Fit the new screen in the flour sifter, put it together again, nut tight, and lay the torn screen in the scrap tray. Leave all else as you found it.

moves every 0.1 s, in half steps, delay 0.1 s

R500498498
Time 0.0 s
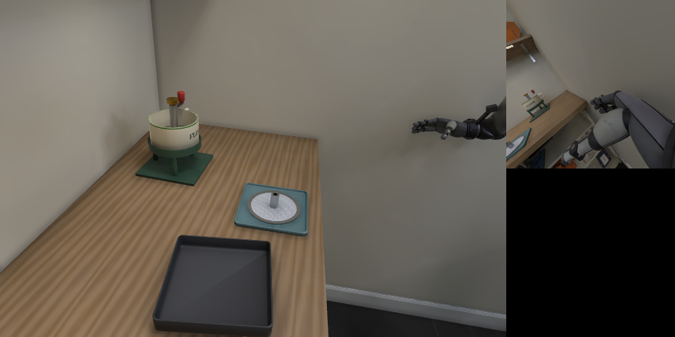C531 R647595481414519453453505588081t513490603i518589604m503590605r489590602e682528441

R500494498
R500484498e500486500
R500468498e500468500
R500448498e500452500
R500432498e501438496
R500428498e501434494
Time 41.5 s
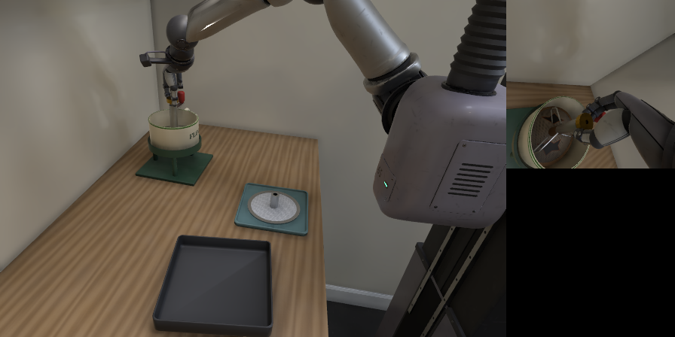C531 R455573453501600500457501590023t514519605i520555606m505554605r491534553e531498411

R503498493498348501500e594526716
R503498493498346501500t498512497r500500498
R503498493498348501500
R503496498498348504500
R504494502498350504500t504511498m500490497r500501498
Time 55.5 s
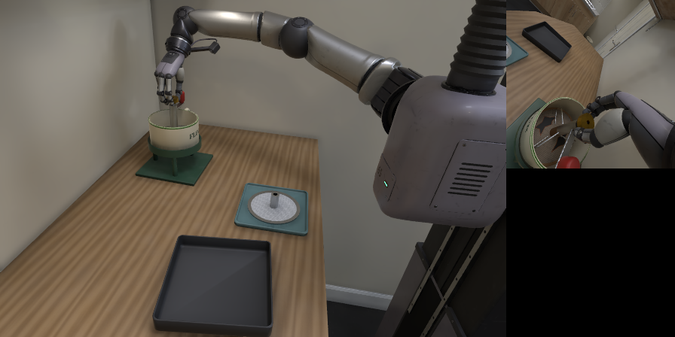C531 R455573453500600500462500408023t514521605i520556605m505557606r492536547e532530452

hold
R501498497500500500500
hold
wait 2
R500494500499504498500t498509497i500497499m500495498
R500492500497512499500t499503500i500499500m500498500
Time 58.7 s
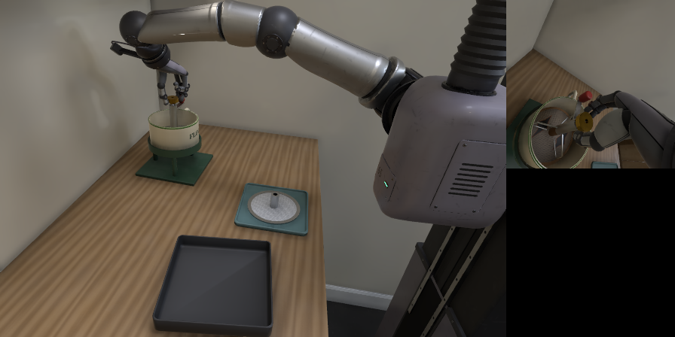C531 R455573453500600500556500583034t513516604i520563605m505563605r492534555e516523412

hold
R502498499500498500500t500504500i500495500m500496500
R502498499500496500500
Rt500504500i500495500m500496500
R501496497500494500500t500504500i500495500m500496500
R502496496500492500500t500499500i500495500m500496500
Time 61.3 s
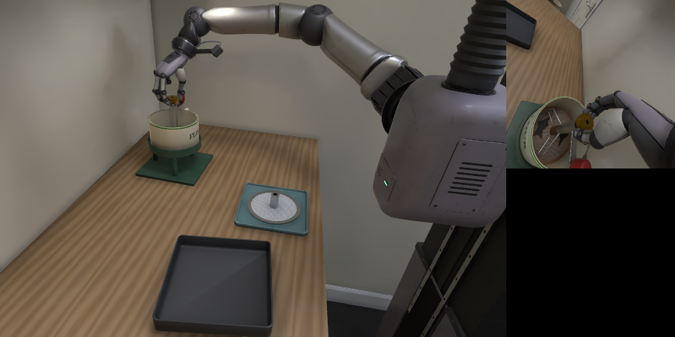C531 R455573453502600502428503431024t514520604i520556605m506556605r492536547e540525458

Rt499512497i499493498
R505494497
hold
hold
hold
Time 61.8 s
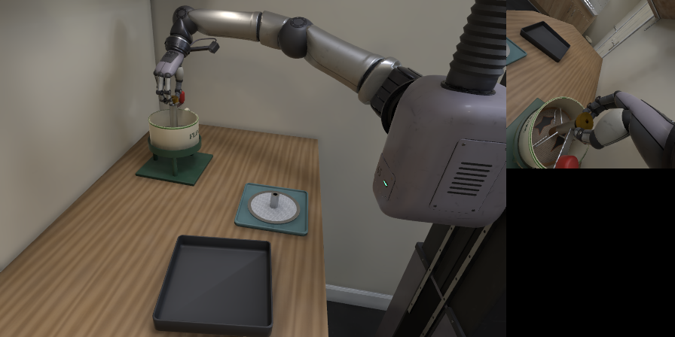C531 R455573453500600500461500408024t514521604i520557605m506557605r492536547e531530452

R503498498
Rt498511497
hold
hold
hold
hold
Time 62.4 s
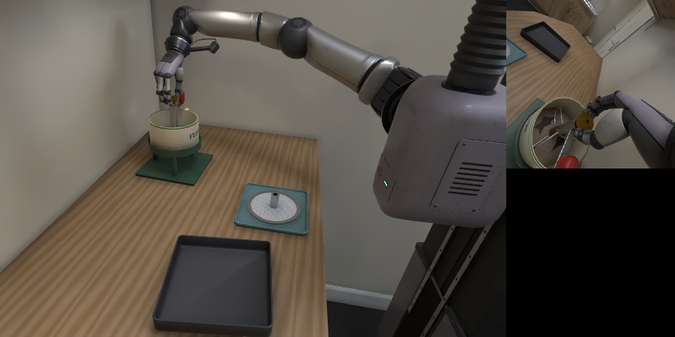C531 R455573453500600500461500408024t513521604i520557605m506557605r492536547e531531452

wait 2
Rt499511498
R503496498500502500500t500505499i499497499m500498499
R503494498500508500500t500499500i500501500m500501500
R503494498500530500500t500499500i500502500m500502500
R503494498501558502500t500497500i500503500m500503500
R503494498501594502500t500497500i500503500m500503500
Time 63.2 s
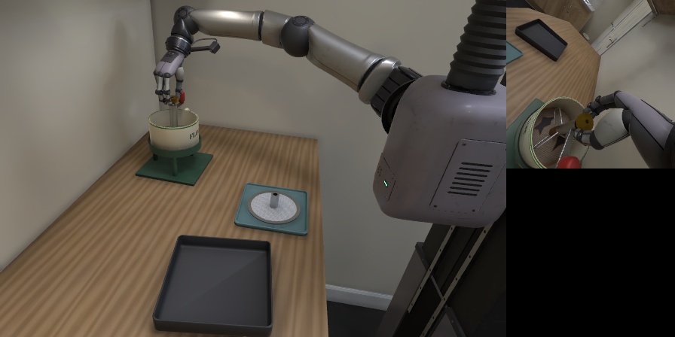C531 R455573453501600500454500411027t513519604i520559605m506559605r492536547e532530453

R503496498501622502500
R504498495500640500500t500499500i500502500m500503500r500499504
R502500492498650501500m500502500
R501500490498652504500r500498505
R501498494498654504500r500499504e481356356
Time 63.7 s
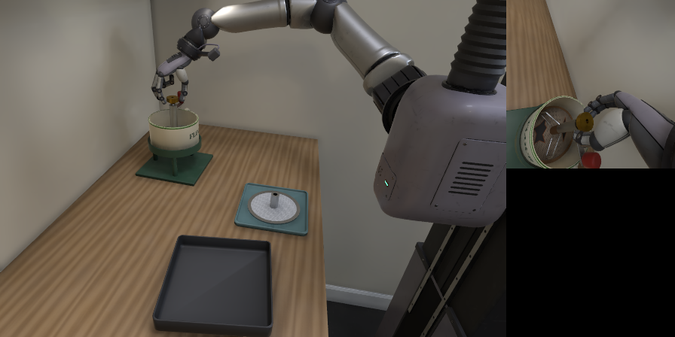C531 R455573453502600501404503473033t513516604i520562605m506563605r492535550e548516459

R504496502501654504500r500499504
R506494508501656504500
R503492508503656505500t499500500r500500502e415462287
R501492504505658504500e414508317
R497494499504656502500
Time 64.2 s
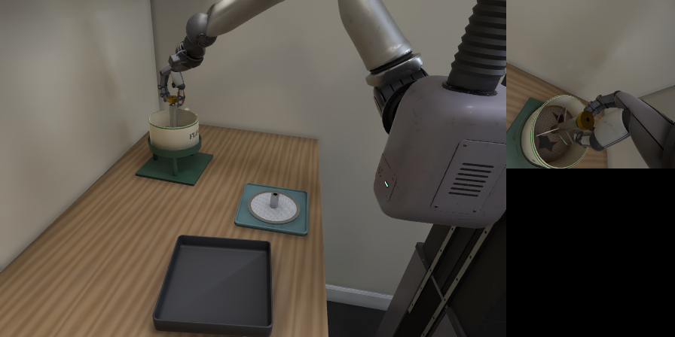C531 R456573453501600499426502567034t513516604i520562605m506563605r492534555e540495427

R497498495503656501500
R498502489503656501500
R497502488502652499500
R498504487502634499500t502502500
R499506488499608498500
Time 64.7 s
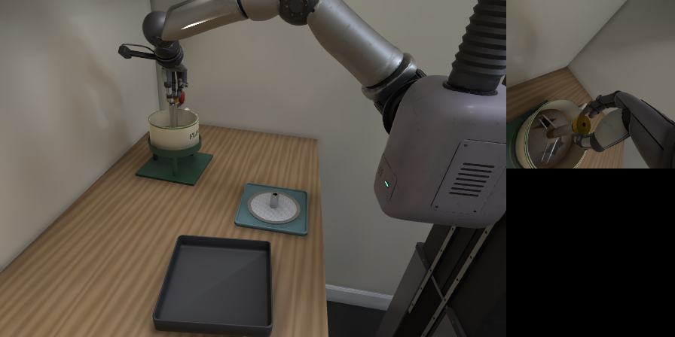C531 R455572454499600500519500598036t511514604i520562605m506563605r492534555e524507408

R505506489499572498500t502502500
R506504491
hold
hold
Rt499500500
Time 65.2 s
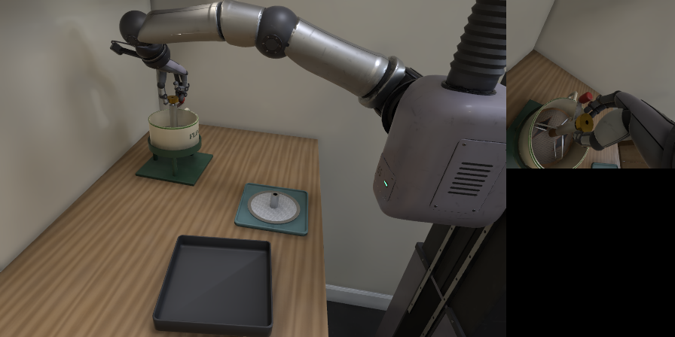C531 R455573453500600500555500583034t513516604i520562605m506563605r492534555e516523412

hold
hold
hold
R501498497500498500500t500504500i500495500m500495500
R501498497500496500500
Rt500504500i500495500m500495500
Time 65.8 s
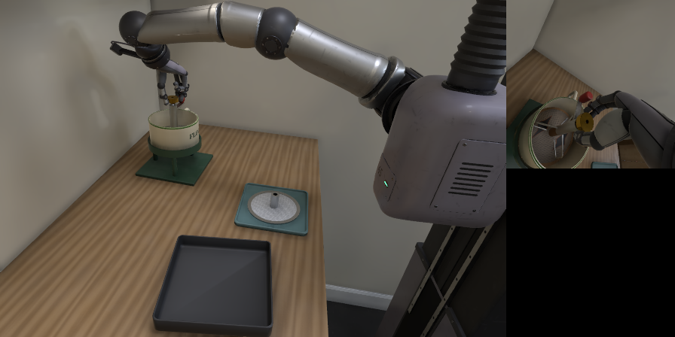C531 R455573453500600500555500583030t512518604i520560605m506560605r492534555e515523412

R502498499500494500500t500499500i500495500m500494500
R503498498500492500500i500494500m500499500
R503498498500486500500t501504499i499498499m500498499
R502498496500464500500t501511498i499498499m499497498r500500498
R501498497500438500500t501515497i499496498m499495498
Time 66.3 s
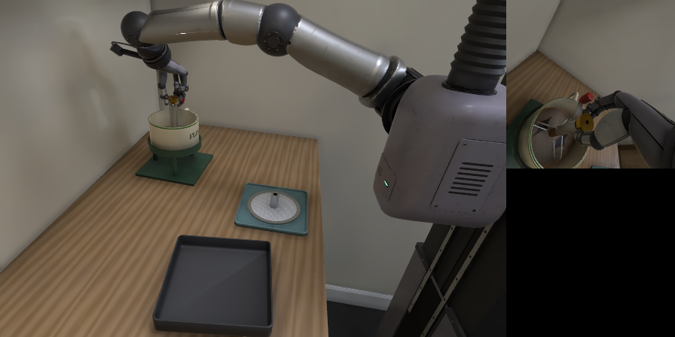C531 R455573453500600500552500586026t513518604i520555606m506557606r492534555e516521411

R502496496500406500500t500512498m500496499r500500497e553400474
R503496498500380500500m500495499
R503496498500362500500r500500498
R503498498498352501500t500512497i499495499m500494498r500500498
R503498498499348503500t501513497i499495499r500500498
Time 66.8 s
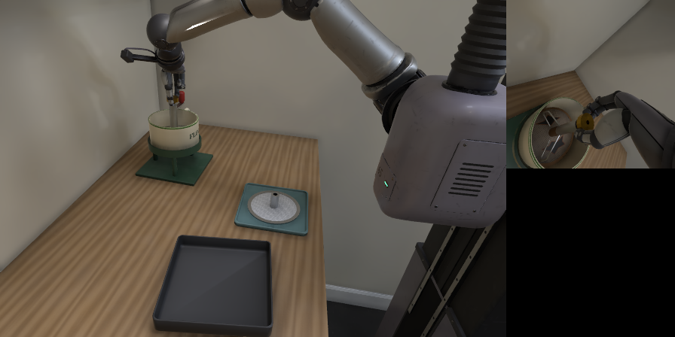C531 R455573453501600500486500599024t512520604i520556605m505556605r492534552e525505408

R503498498499348503500r500500498
R504498495499348503500t500513497r500500498e591478672
R504500495498348501500
R501500494498348501500
R501498497499348503500t500511497i499493498r500501499
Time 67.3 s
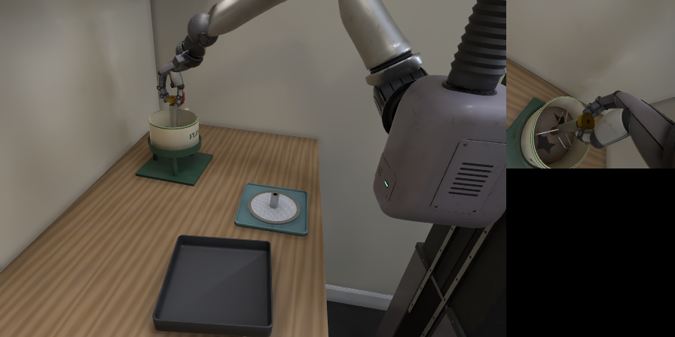C531 R455573452502600499409502541023t512522604i520557605m505558605r492534549e541495430

R501496502498348504500
R502492506498350504500
R503492508498350504500t505512497i500496499r500501499
R504492507495352503500
R503494505495366503500
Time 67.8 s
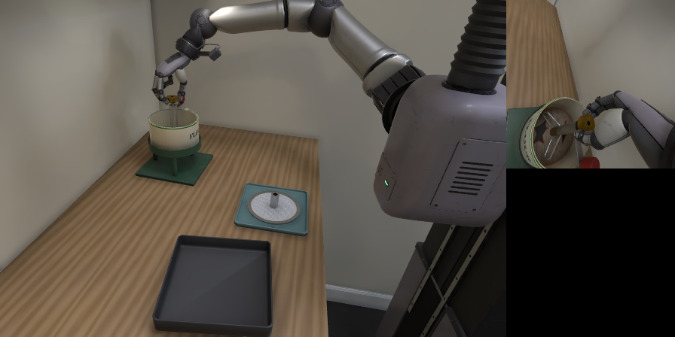C531 R455573452502600502411503455023t511520604i520555605m505556605r492535548e547519460

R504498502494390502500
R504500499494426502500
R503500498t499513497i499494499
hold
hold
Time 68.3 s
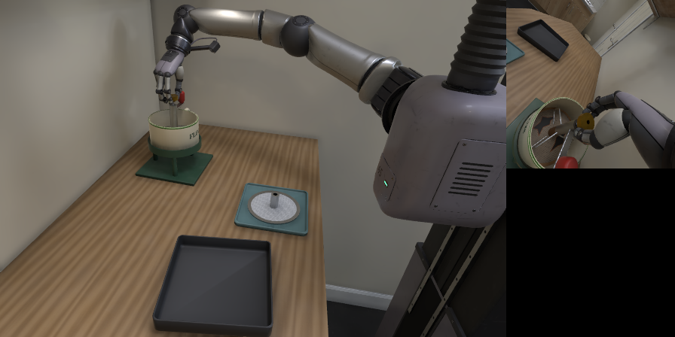C531 R455572453499600500460500408023t514520604i520556605m506556605r492536547e532529453

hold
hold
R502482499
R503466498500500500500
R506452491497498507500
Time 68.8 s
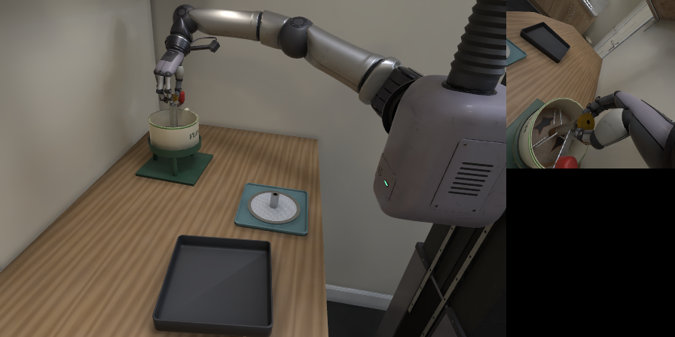C531 R455572453500600499461499408023t513521604i520556605m506557605r492536547e531530452

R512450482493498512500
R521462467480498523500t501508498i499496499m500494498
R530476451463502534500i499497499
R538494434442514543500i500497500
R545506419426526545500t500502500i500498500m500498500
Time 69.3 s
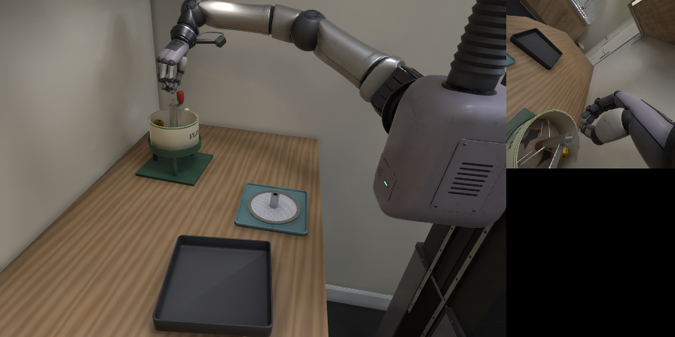C531 R457565448488599488462485409002t513534601i519548604m505549603r492536547e538527457

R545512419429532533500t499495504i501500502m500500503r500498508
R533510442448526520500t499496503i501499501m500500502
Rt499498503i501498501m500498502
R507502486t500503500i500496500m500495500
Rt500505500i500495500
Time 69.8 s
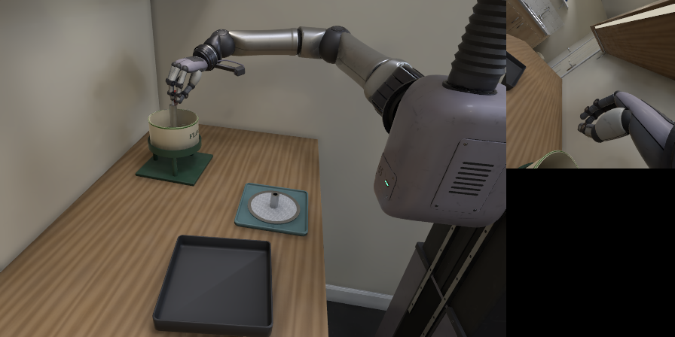C531 R463566436467586460456449427004t513531604i520547605m505548605r492534555e558536471

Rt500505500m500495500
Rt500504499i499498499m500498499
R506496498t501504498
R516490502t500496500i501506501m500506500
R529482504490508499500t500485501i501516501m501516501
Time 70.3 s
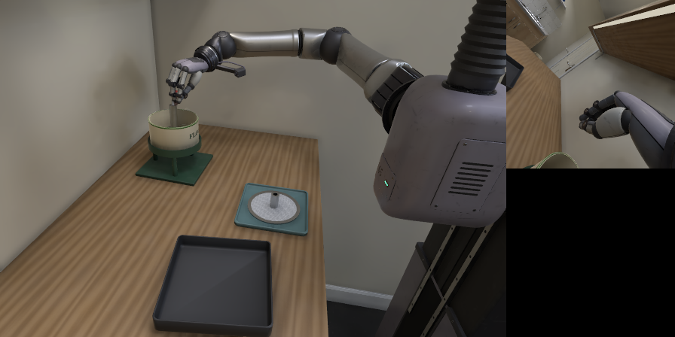C531 R463566436467585459455447428000t513535604i520543605m506544605r492534555e559536471

R542478508466526499500t500479500i501518500m500520500
R547476512439544495500t500483500i499516499
R547482512418558492500
R539484512407566487500
R531488510404568482500
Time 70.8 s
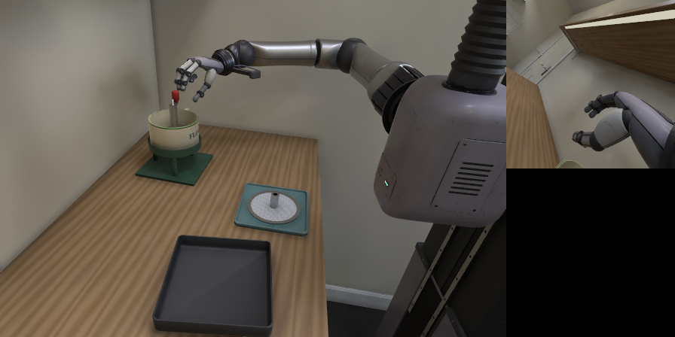C531 R470562437457570443441431458037t513515605i520564605m506564605r492534555e572542475

R526490514403568478500
R522488519405566472500
R518486524405564462500
R506486527409560450500
R488490529416556439500e514524496
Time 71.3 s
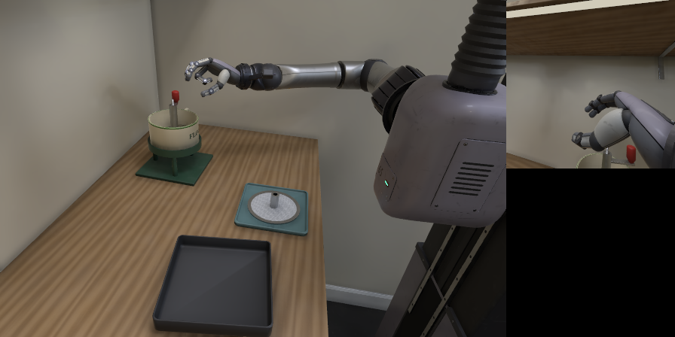C531 R474558441437538432428439533038t513514605i520565605m506564605r492534555e589554475

R467494534428552425500e477480506
R452498532449548414500
R446498527484542405500
R451498516519536403500
R460494508551530408500
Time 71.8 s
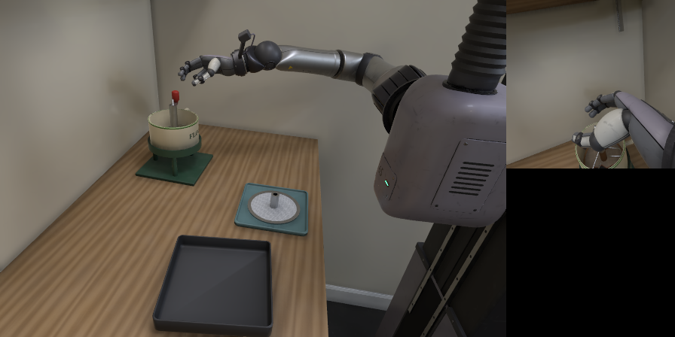C531 R467557448436548440430497571038t513514605i520565605m506564605r492534555e585551476

R465494502570528414500
R467498501576534416500
R466508503570544417500
R462516508554564418500
R462522508536576428500
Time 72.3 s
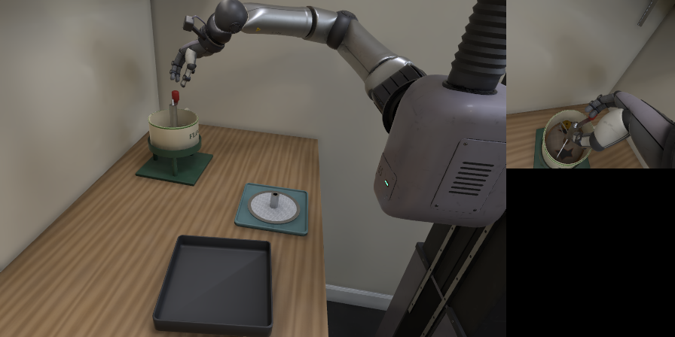C531 R460560450469593481448500585038t513514605i520565605m506564605r492534555e560527469

R467524508523574444500
R475524502510564462500
R485518503506544477500
R494512502503528486500
R498506501501516494500
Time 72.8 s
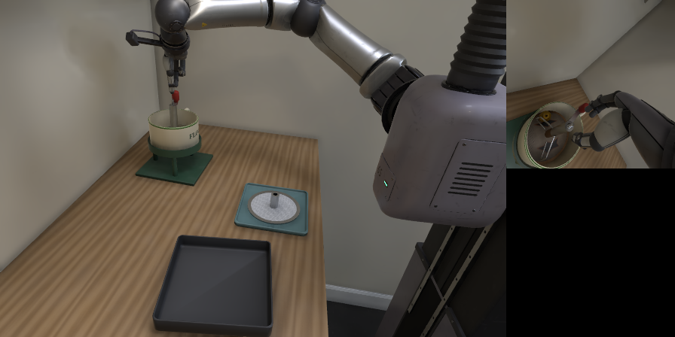C531 R456564453498600500487500599038t513514605i520565605m506564605r492534555e535518449

R499502498501508497500
hold
hold
hold
hold
R502516499t500504500i500496500m500497500
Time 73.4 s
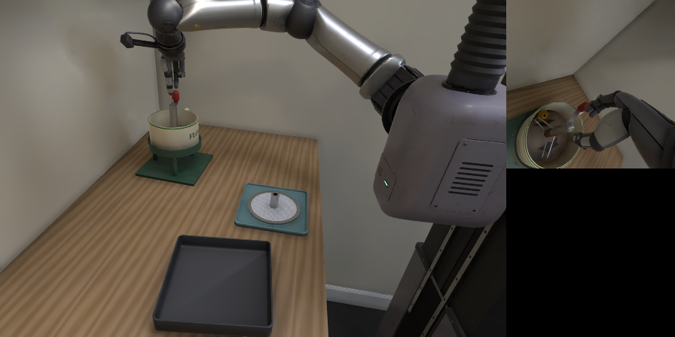C531 R455565453500600500492500600038t513514605i520565605m506564605r492534555e532518446

R501534497t500506499i500499500m500498500
R501550497t500503500i500498500m500498500
R501554497t500503500
R501552497t500507499i500497500m500497500r500500499
R502546499t500501500i500499500m500499500r500500501
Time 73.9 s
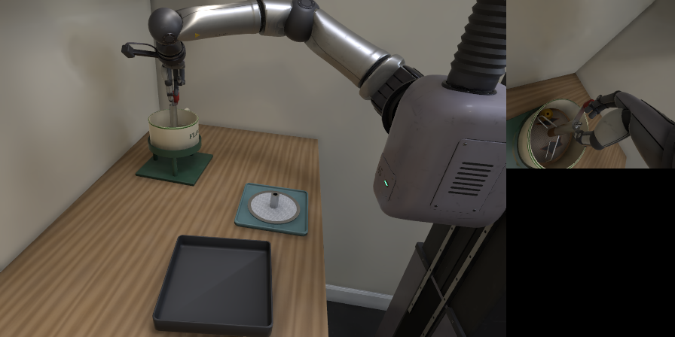C531 R455571453500600500492500600032t513518604i520562605m506562605r492534555e531520447

R502530499t500498500
Rr500500501
hold
hold
hold
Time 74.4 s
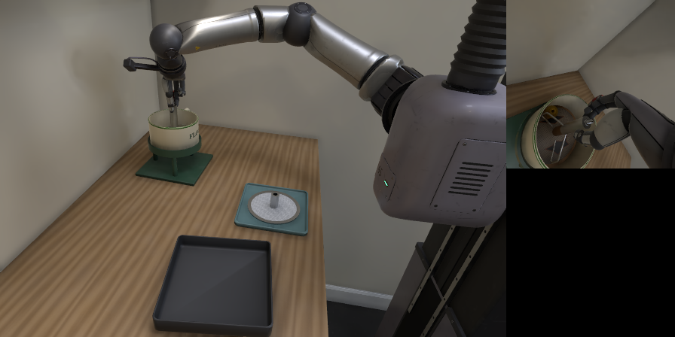C531 R455577453500600500492500600030t513518604i520561605m506561605r492534556e530523447

Rt500504500i500496500m500496500
hold
Rt500504500i500496500m500496500
Rt500503500i500496500m500496500
Rt500503500i500496500m500496500
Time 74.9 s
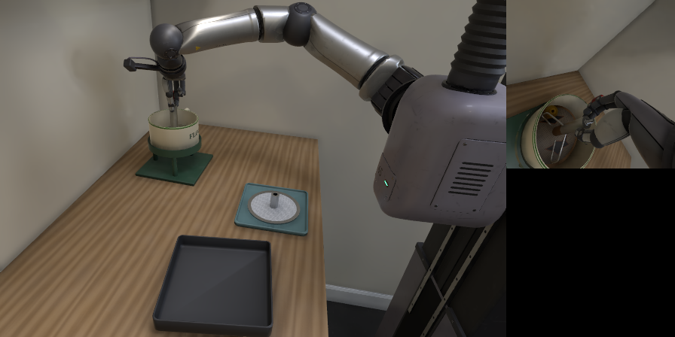C531 R455577453500600500492500600023t513522604i520558605m506557605r492534556e530523447

Rt500503500i500496500m500496500
Rt500503500i500496500m500496500
Rt500499500i500496500m500496500
Ri500496500m500501500
Ri500496500m500501500
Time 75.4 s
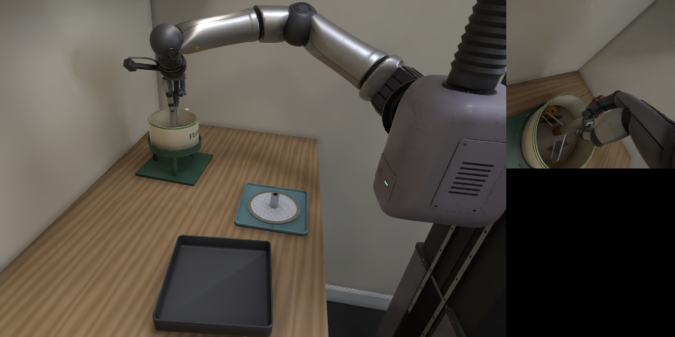C531 R455577453500600500492500600016t513523604i520552605m506552605r492534556e530523447

Ri500495500
Rt500504499i500499499m500497499r500500499
Rt501509498i499497498m500495498r500500498
Rt501511497i499497498m499495498r500500497
R502490496t500506499i499497499m499497499
R503474498r500500498
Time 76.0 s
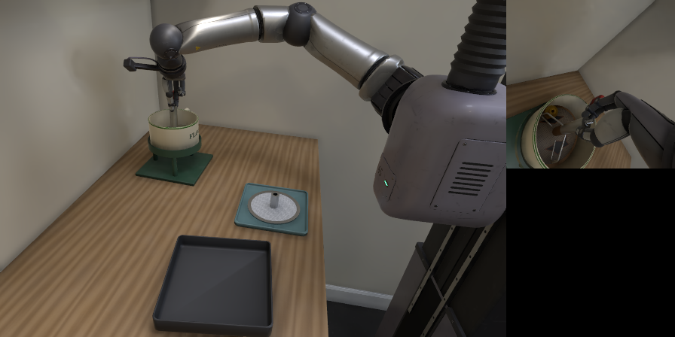C531 R455577453500600500492500600014t513524604i520551605m506551604r492534555e530523447

R503448498r500500498
R502422496r500500498
R502404496
R502398496t500507498r500500498
R502398496503500501500i500496499m500496499r500500498
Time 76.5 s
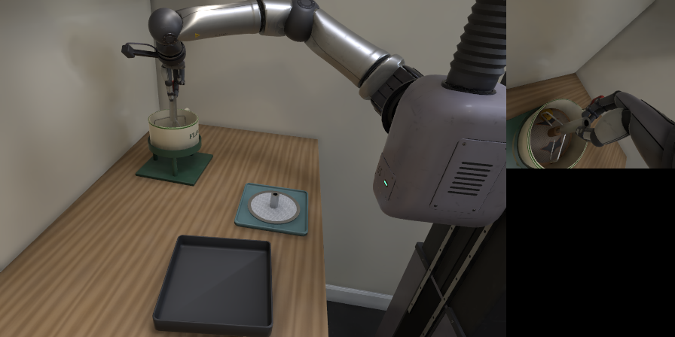C531 R455568453500600500492500600014t513524604i519551605m505552605r492534551e531519447

R502402496507500500500t500509498r500500498
R509406499510500501500t500508498m500495498r500501498
R518414502513502501500i499495499m500494498
R535430513511504502500t500508498e525478512
R554454524508506502500
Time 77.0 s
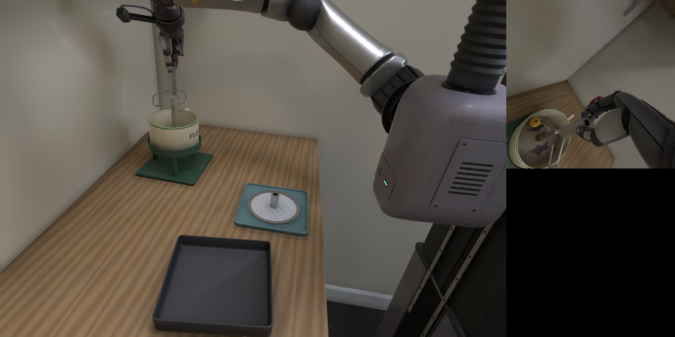C531 R456550453500600504492496600013t513525604i520550605m505552605r492535548e533513443

R578478537504508499500r500501499e563486554
R601494550503508501500e587476562
R618510558500510500500e603480568
R628526561500512500500
R624548559499514498500
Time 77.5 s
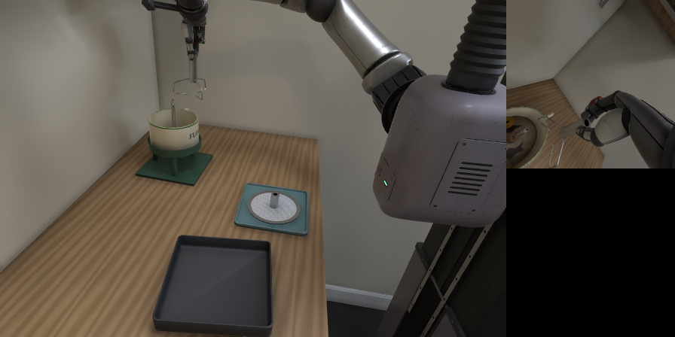C531 R470545461499600508497492600013t512525604i520550605m505552605r492536547e545509452

R610574554499514498500
R596598546499514498500
R586620541500514500500
R574636535502512499500
R558644526500510500500
